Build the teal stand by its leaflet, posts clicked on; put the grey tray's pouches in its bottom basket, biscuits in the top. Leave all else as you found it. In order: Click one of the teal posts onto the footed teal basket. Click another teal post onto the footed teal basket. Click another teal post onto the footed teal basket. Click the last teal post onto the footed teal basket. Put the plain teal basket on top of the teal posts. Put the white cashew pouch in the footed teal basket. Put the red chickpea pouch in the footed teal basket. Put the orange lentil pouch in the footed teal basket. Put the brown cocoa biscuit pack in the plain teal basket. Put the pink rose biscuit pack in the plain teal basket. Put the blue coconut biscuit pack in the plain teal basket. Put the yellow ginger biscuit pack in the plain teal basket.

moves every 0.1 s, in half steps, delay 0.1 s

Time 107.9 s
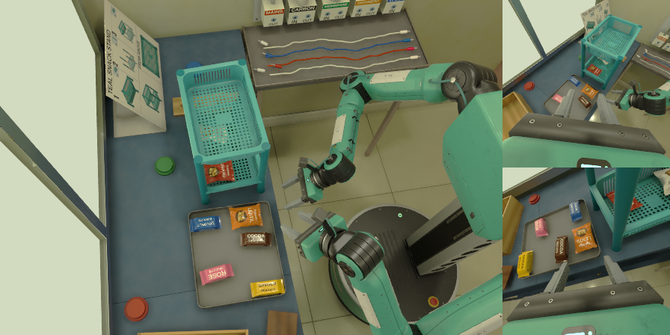C564 R532828377435575486491510599068e598806470 L530746331448567553577509564045e603781263

R419510469520490482500
R437506479514494487500e454484447
R457504485508496491500
R480500494505498496500
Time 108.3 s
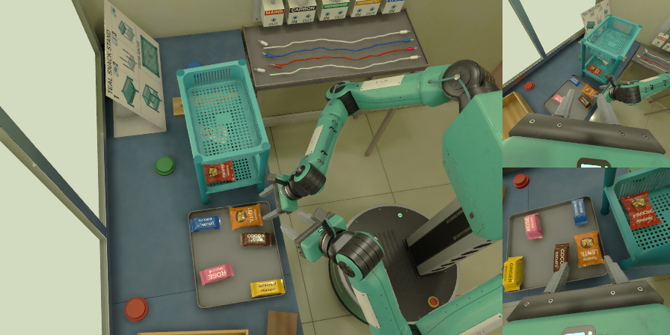C564 R518830371444583492486500599068e587803458 L530746331448567553577509564045e603781263

hold
R502498501
hold
hold
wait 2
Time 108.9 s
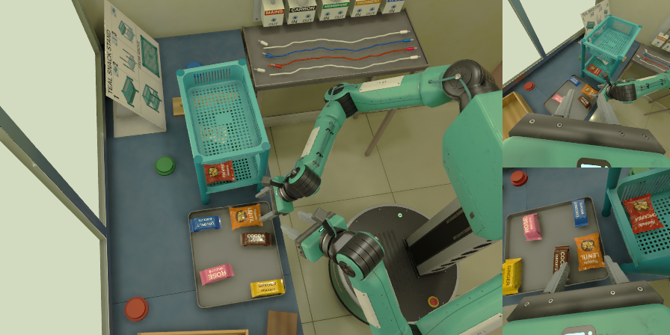C564 R517830371445583493486499599068e587802458 L530746331448567553577509564045e603781263

hold
R502498501
R501498503
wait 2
R503498499
R501500498
R489512498
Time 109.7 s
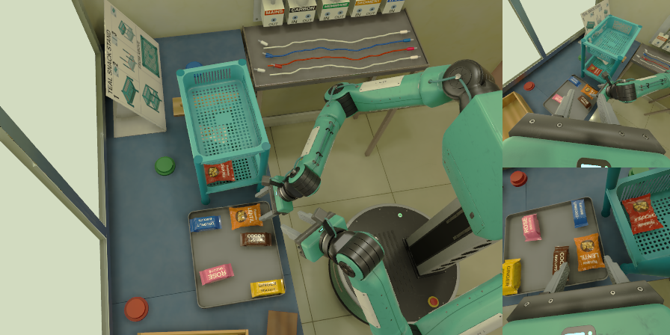C564 R516830372445583493486499599068e587802458 L530746331448567553577509564045e603781263

R476528496
R460548494
R452562492
R463566494
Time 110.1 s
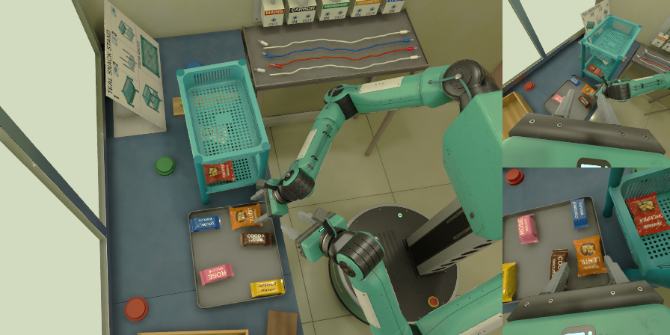C564 R509840370445583493486499599068e586803454 L530746331448567553577509564045e603781263

R478560497
R490550500
R496540499
R501524498
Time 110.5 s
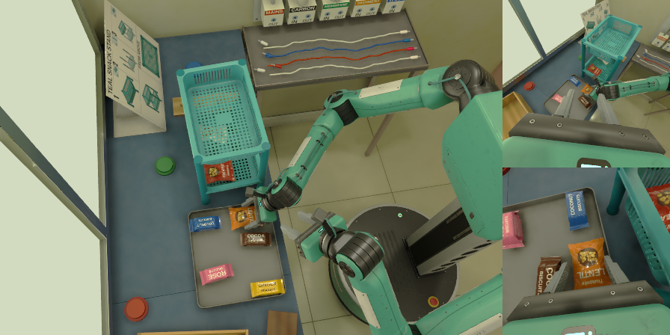C564 R505851370444583493486499599068e587805452 L530746331448567553577509564045e603781263

hold
hold
R502500501498500499469
hold
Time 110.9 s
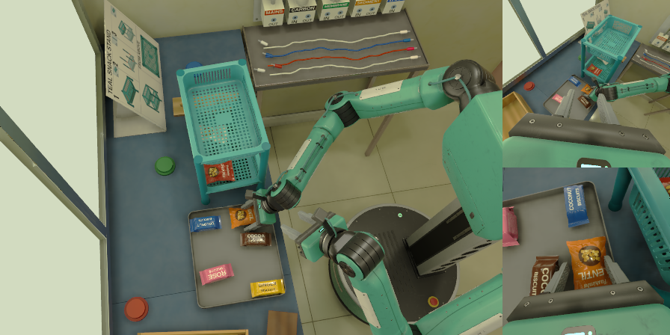C564 R505852370444583493486499599068e587805451 L530746331448567553577509564045e603781263

R502498501
R503498499500500500500
hold
hold
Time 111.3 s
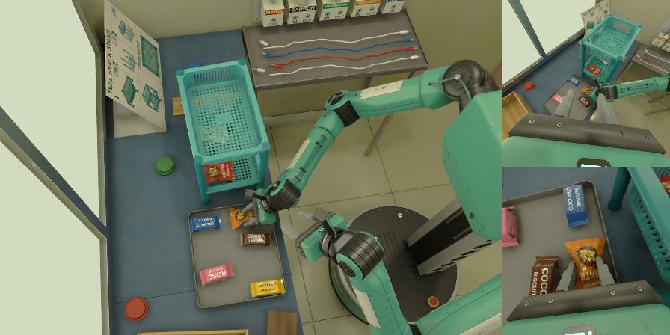C564 R505852370445583493486500599038e587805452 L530746331448567553577509564045e603781263

hold
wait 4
R502478501
R504456501
R517432500498502503500e498494511
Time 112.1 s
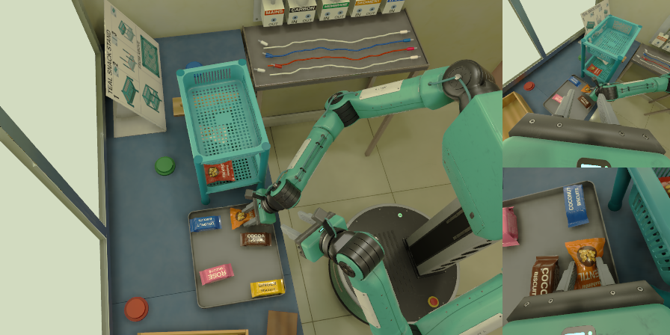C564 R505848370445583492486500599038e587804452 L530746331448567553577509564045e603781263

R539422500494502505500e506500519
R568434503489504509500
R591458505485508514500
R606476505484508516500
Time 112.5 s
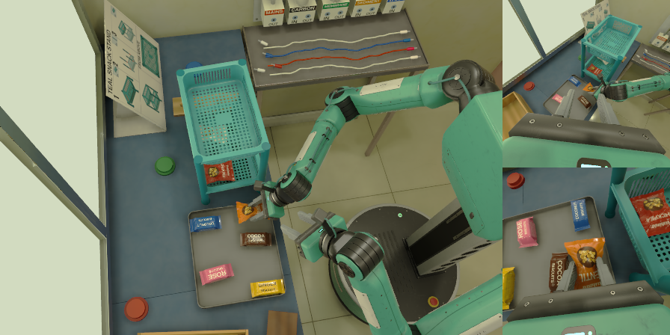C564 R518835370439579489489506599038e592806459 L530746331448567554577509564045e603781263

R606480505484508516500
R604480511481508516500
R600480520480510518500e574528548
R575474549478510521500
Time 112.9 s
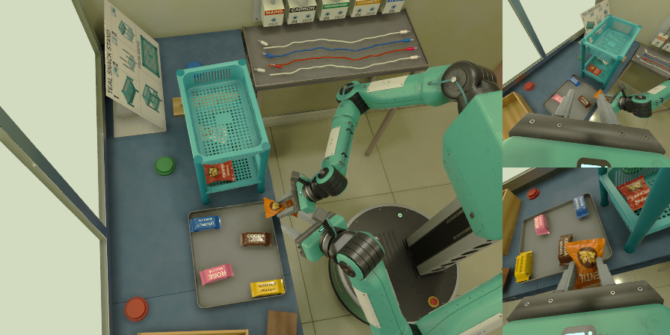C564 R537832372431570483493517598038e605812469 L530746331448567554577509564045e603781263

R550468576477512523500
R513466594478510521500
R487468600480508518500
R470468603481508516500
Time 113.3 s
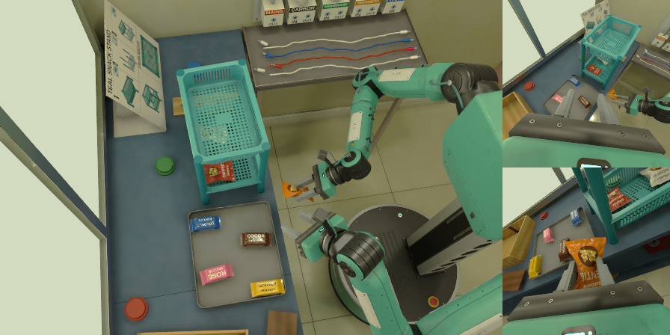C564 R545825388420556479497532595038e619806490 L530746331448567554577509564045e603781263

R469468602483508515500
R470466601484508516500
R471468602484508516500
R471468602483508518500
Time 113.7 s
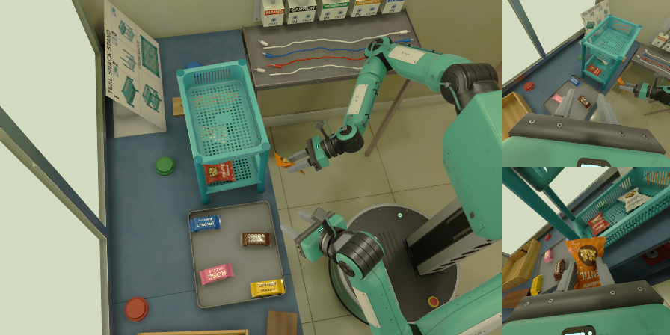C564 R538819410413544477498543590038e628790508 L530746332448567554577509564045e603781263

R472468600483508518500
R472468597484508516500
R475472589485508514500e535448534
R481478567489506512500e527468521
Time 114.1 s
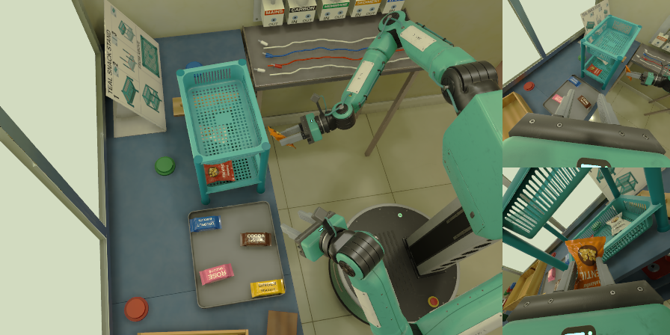C564 R532813431408531477497553584038e636775518 L530746332448567553577509564045e603781263

R487484547493504507500e519482511
R494488523e509492504
R500494507499502502500e503502499
R503498499e498504499
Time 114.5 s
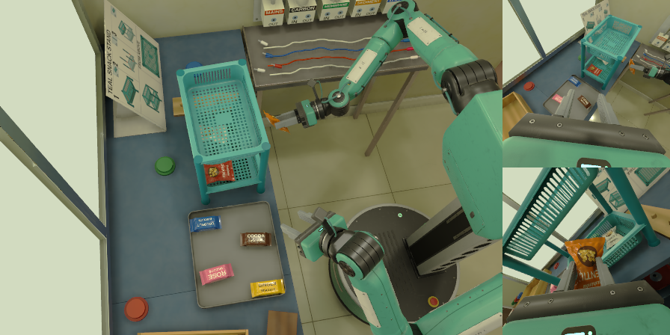C564 R529811439406526478497557582038e639772520 L530746332448567553577509564045e603781263

hold
hold
hold
hold
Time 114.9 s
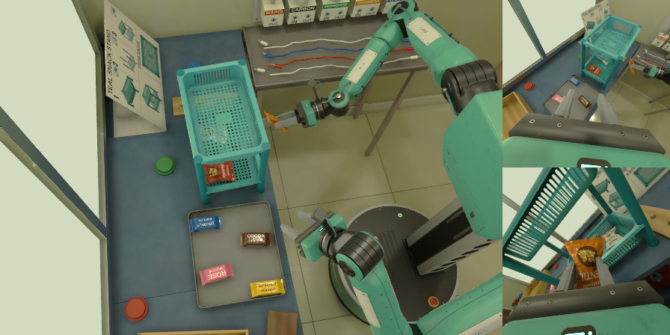C564 R529811439406526479497557582038e639772520 L530746332448567553577509564045e603781263

R482500495501500503500
R458502491502502504500
R433506485504500505500
R416510481505500506500
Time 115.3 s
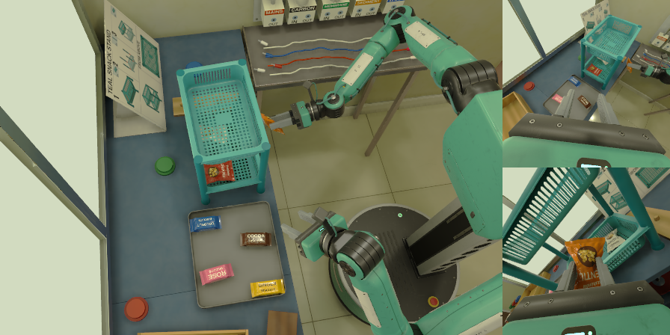C564 R521812438405524479496556583038e635779516 L530746332448567553577509564045e603781263

R407512480504500508500
R405514479501500506500
R407514477492502502500
R407514477481504499500
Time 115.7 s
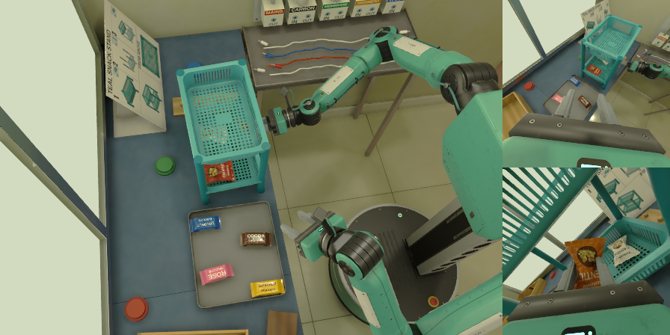C564 R500815434404520480494556582038e623792504 L530746332448567553577509564045e603781263

R407516477476504493500
R408522478478504490500
R413530482492502487500
R426540483507500486500
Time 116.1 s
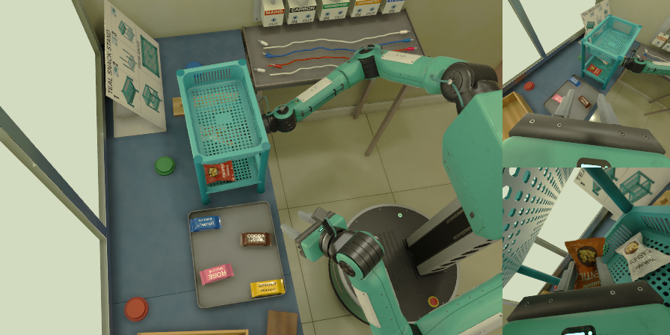C564 R480821429405523479500567574038e609797492 L530746331448567553577509564045e603781263

R447540488520496485500
R470536491528490488500
R487530498531488490500
R496528499533488491500
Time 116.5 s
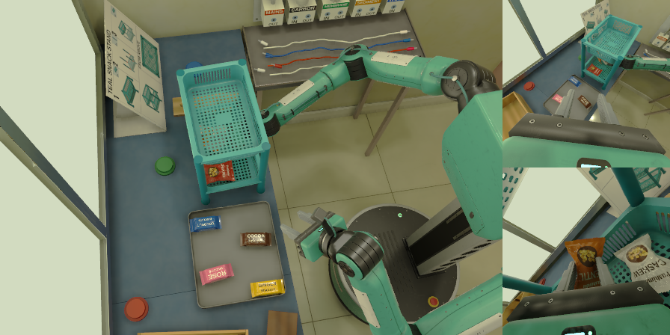C564 R472829428409535479501552585038e598790490 L530746332448567553577509564045e603781263

R501526498533486491500
R506526499531486490500
R510526500531484490500
R513526502530484489500
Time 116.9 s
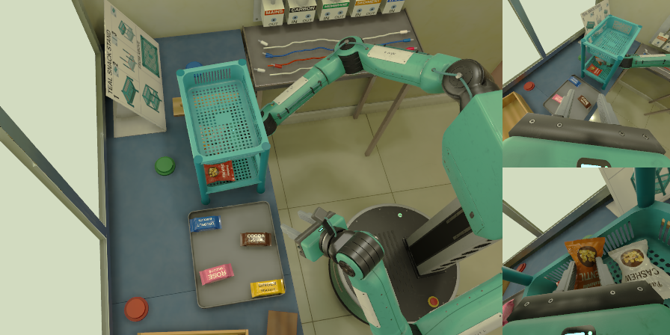C564 R472836428414547479493529595038e592781491 L530746332448567553577509564045e603781263

R515524503530484489500
R513524502528482488500
R508524498528482488500
R504522498525482488500
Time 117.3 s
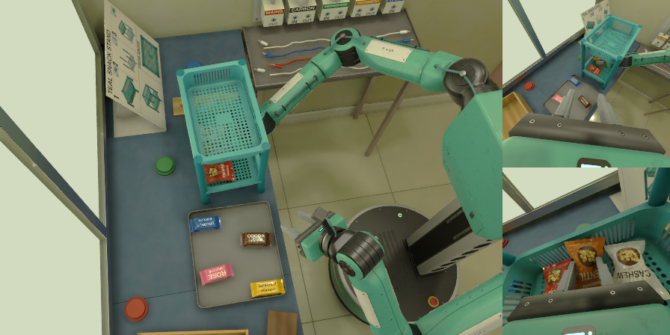C564 R474841428421558480483510598038e587773491 L530746332448567553577509564045e603781263

R502518497520486489500
R501512498515490493536
R502504497508494496500
hold
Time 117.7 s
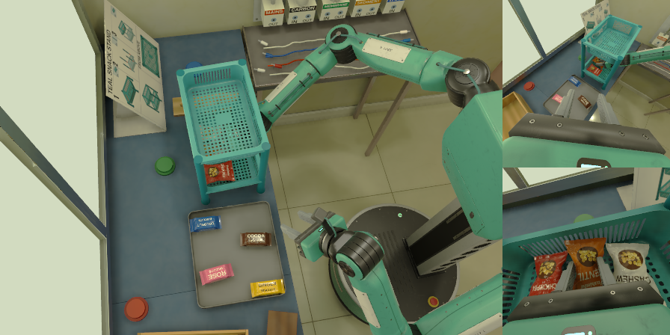C564 R474844428425564480477503597063e583768489 L530746331448567553577509564045e603781263

hold
hold
hold
hold
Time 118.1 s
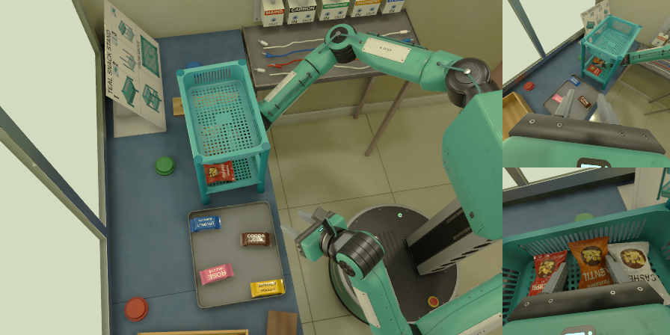C564 R474844428426564480477503597074e583768489 L530746332448567553577509564045e603781263

hold
R502498497
hold
hold
R504496498
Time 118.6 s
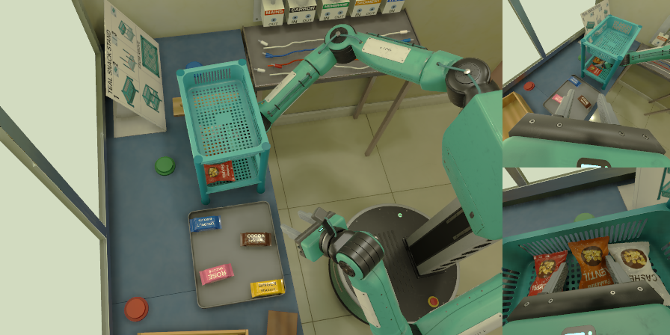C564 R474844428426564480477503597074e583768489 L530746332448567553577509564045e603781263

hold
hold
hold
hold
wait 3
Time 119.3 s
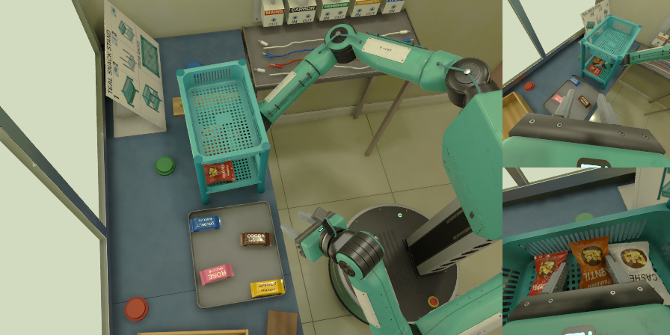C564 R474844428426564480477503597074e583768489 L530746332448567553577509564045e603781263

hold
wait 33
R504492498495504504500
R506486499488508506500
R504478501482514509500
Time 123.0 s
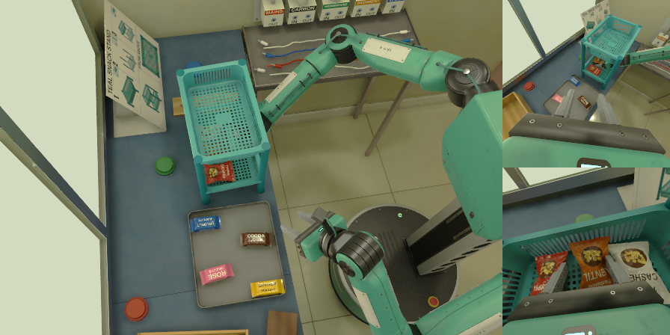C564 R474843428424561480479506598074e585770490 L530746331448567553577509564045e603781263

R503472499475518512500
R498470496472518512500
R493468495471518514500
R489466495469518513500
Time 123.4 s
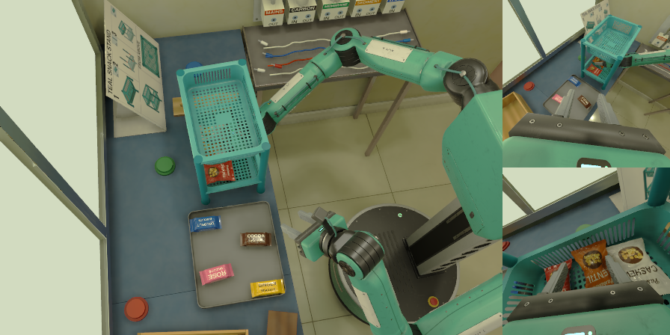C564 R473836428415549479492526596074e590777491 L530746332448567553577509564045e603781263

R492468497468518512500
R495466497468516512500
R501468498466516511500
R506466499467516509500
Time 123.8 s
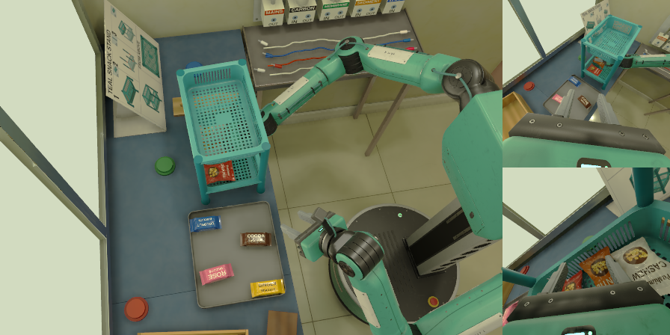C564 R471831427410539479500546589074e595786490 L530746332448567553577509564045e603781263

R514464500467514509500
R528458505467512513500
R545454509470510516500
R570452514484504516500
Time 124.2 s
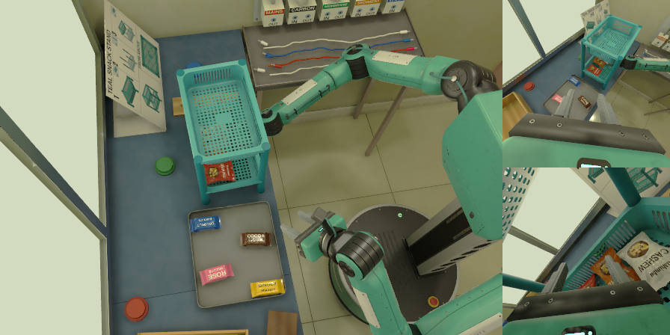C564 R478822429405525480502567574074e605794491 L530746332448567554577509564045e603781263

R592454517501500516500
R605464521517496514500
R607474520525494510500
R607478520523494506500
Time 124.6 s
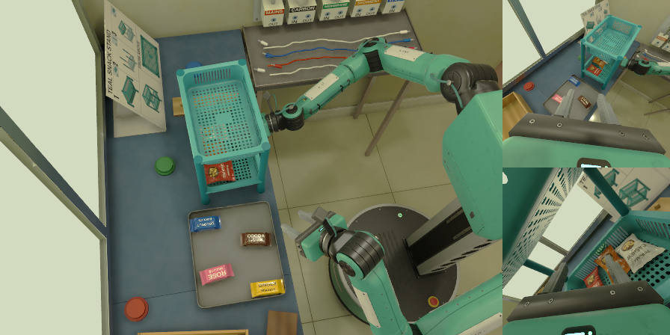C564 R497815433404520480496559580074e620791503 L530746332448567554577509564045e603781263

R607480520514496500500
R610482520503498495500
R607484518497500493480
R600492496501500491500
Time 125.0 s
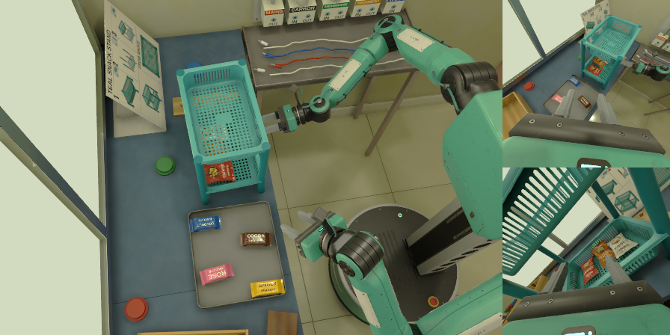C564 R519812437405523479496556583061e632778516 L530746332448567554577509564045e603781263

R585500469507500490500
R556510432514500490500
R531518402520500489500
R518520386522498489500
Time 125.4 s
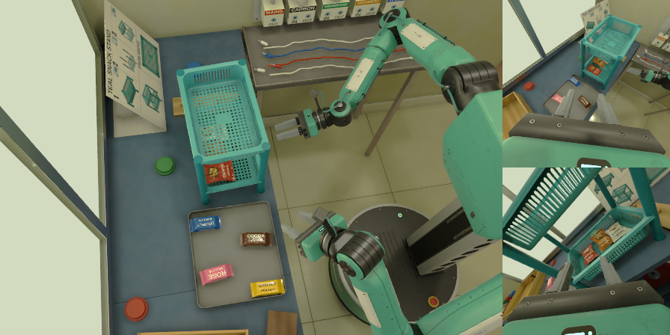C564 R531814422407533482500547588054e631782513 L530746331448567553577509564045e603781263

R515520386522496489500
R516520389521496490500
R513520390521498490500
R504520389521498490500
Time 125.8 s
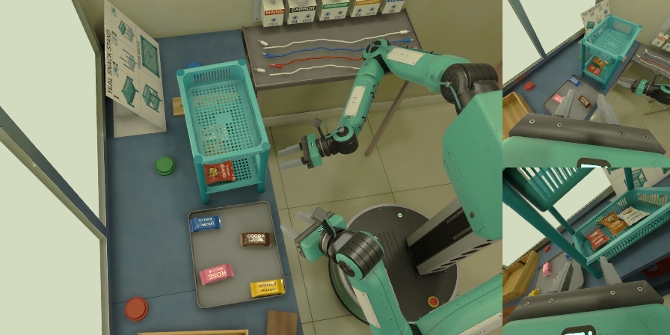C564 R533818402410541486501535594054e620801495 L530746332448567553577509564045e603781263

R495520387522498489500
R488520390522498489500
R483518391521496490500e444542377
R479518393521496490500
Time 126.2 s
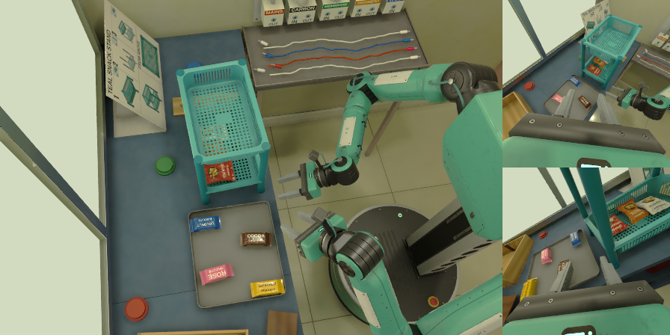C564 R530822379413549492501519598054e607813470 L530746331448567553577509564045e603781263

R478518395521498490500
R477516399520498492500
R479514408518498491500
R484510431515498493500
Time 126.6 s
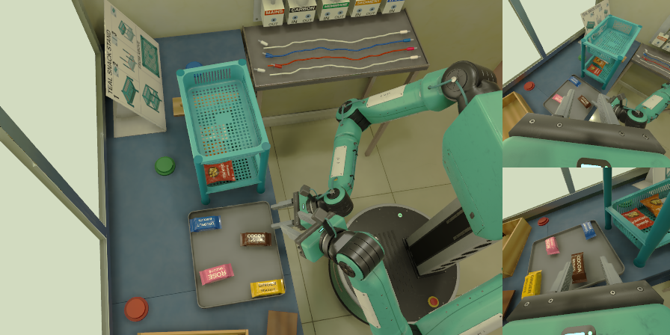C564 R525827355417556499500502600054e597815445 L530746331448567553577509564045e603781263

R491506453508498496500
R497502476504500498500
R500500493
hold
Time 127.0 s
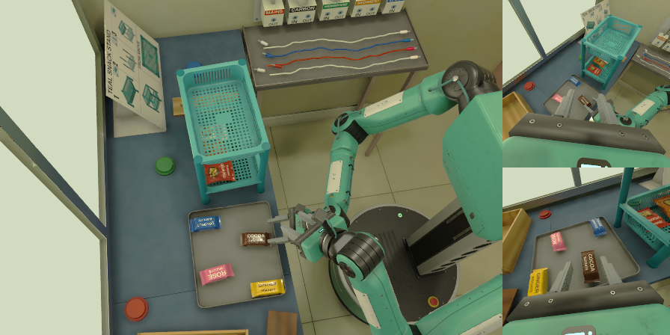C564 R524827351418557501500499600054e594815438 L530746331448567553577509564045e603781263

hold
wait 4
R502500504
R501500506
hold
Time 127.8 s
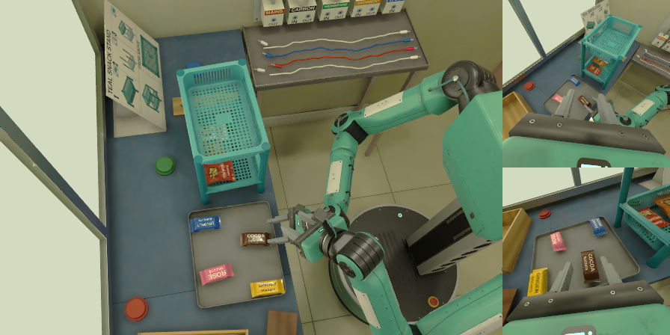C564 R524828351418557501500499600054e594815438 L530746331448567554577509564045e603781263

hold
hold
R490512500
R474528502500498500500
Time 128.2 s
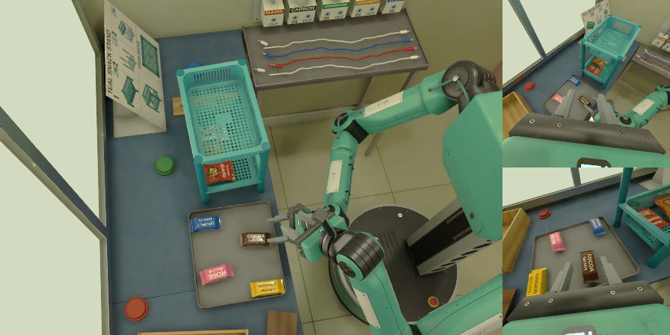C564 R522830351418557501500499600054e594815438 L530746331448567554577509564045e603781263

R458548500
R453560502
R461564500
R477560501
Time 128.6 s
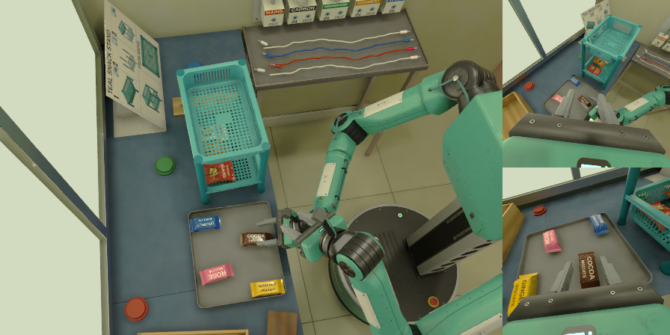C564 R513841351418557500500499600054e594814437 L530746331448567553577509564045e603781263

R490550500
R496538502
R499522502
hold
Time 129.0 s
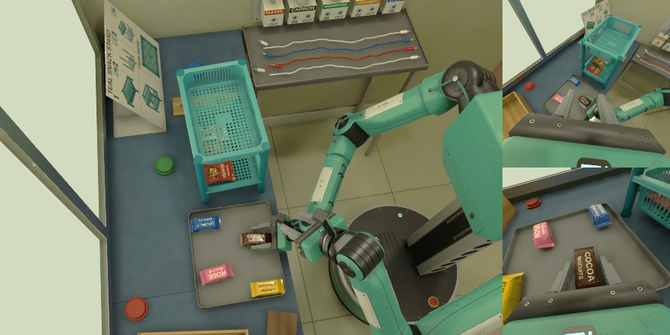C564 R512849352418557500499499600054e595816436 L530746331448567553577509564045e603781263

hold
R502496501498500499481
hold
hold
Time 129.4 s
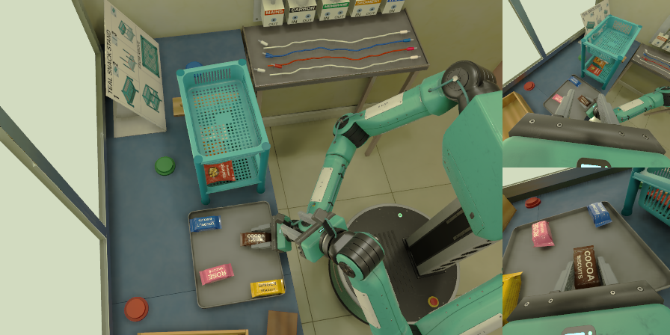C564 R512849352418558500499500600035e595816437 L530746331448567554577509564045e603781263

hold
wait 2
R502478501
R502454501
R501428506
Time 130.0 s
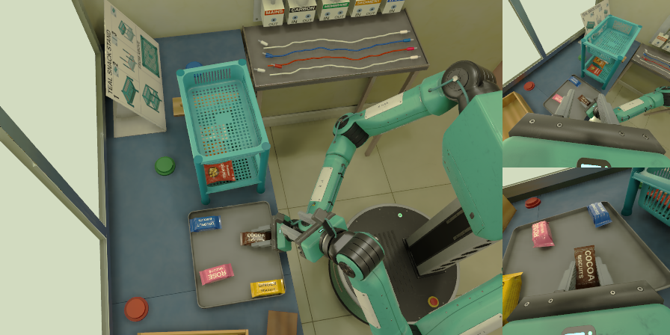C564 R512847352418558500499500600035e594815437 L530746331448567554577509564045e603781263

R500410510
R496396517
R493394524
R491394530
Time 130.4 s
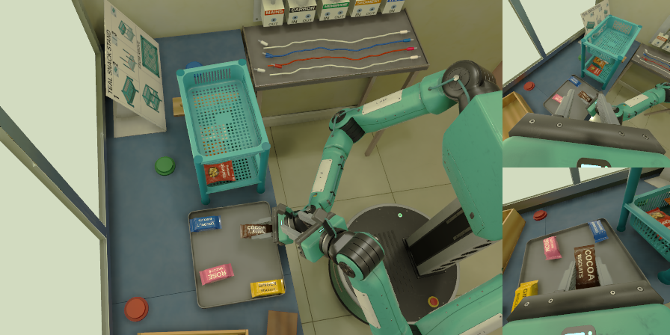C564 R511828354418558499499500600035e589810440 L530746331448567554577509564045e603781263

R491396535501500498500e473472515
R489394536
R489394536
R491396535500500500500
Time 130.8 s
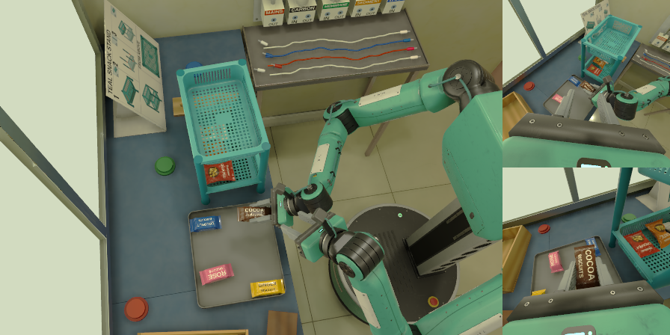C564 R508806361419558499499500600035e583803444 L530746331448567554577509564045e603781263

R489394536
R491396538499500497500
R491394538
R489396541e471456507
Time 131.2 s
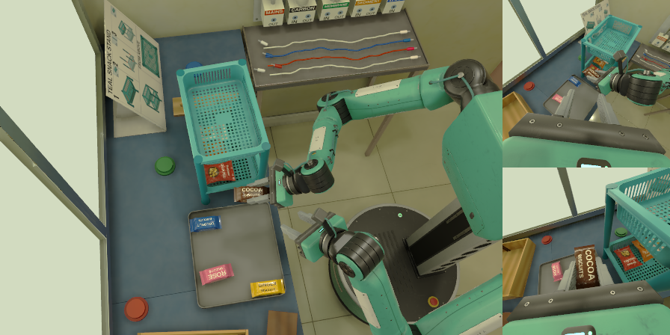C564 R506785369420560499499500600035e576794447 L530746331448567554577509564045e603781263

R486402549e475458512
R481416562e482460526
R476430578501500498500e489464541
R472452590
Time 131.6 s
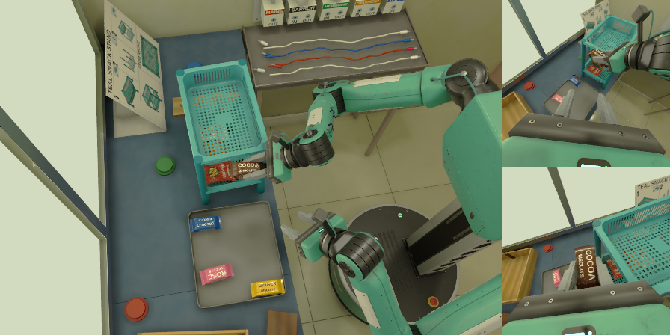C564 R501764382420560499499500600035e572785453 L530746331448567554577509564045e603781263

R469470598
R469480602
R467484604500500500500
R467488604e524490560
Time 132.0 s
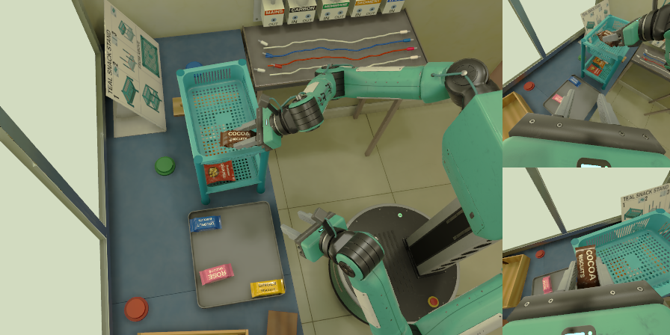C564 R495760401420561499499500600035e576781468 L530746331448567554577509564045e603781263

R467488604501500498500
R467488601
R467488601
R469488602498502499500e523484545
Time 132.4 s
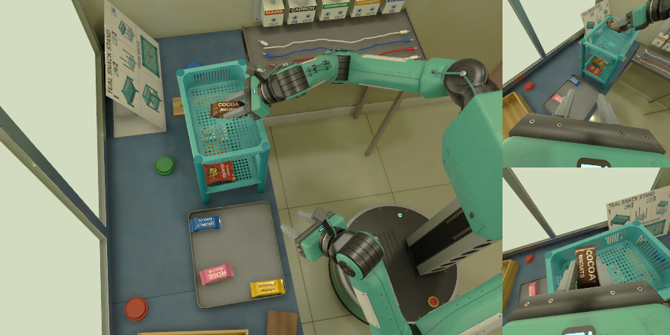C564 R488758423421562499499499600035e582778481 L530746331448567553577509564045e603781263

R470488601e521488536
R470488593500500500500
R473488586
R481490567501500498500
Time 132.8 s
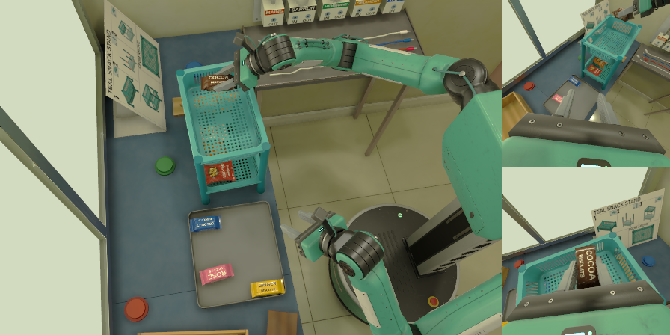C564 R480756444422562499499500600035e586775489 L530746332448567553577509564045e603781263

R488492545
R495494521
R499496504
hold
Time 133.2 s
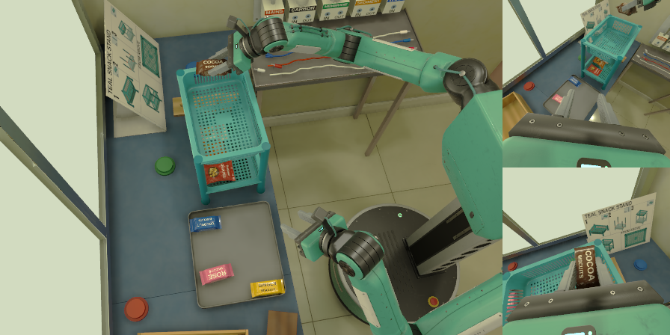C564 R478755452422563499499500600035e587773491 L530746332448567553577509564045e603781263

R504496498
hold
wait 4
R505496493
hold
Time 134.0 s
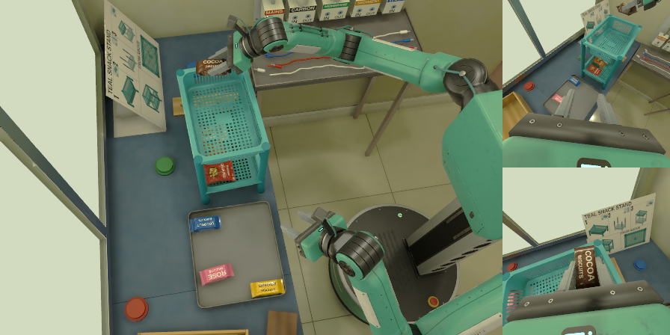C564 R478755452422563499499500600035e587773491 L530746332448567553577509564045e603781263

hold
hold
R497512498
R488530496
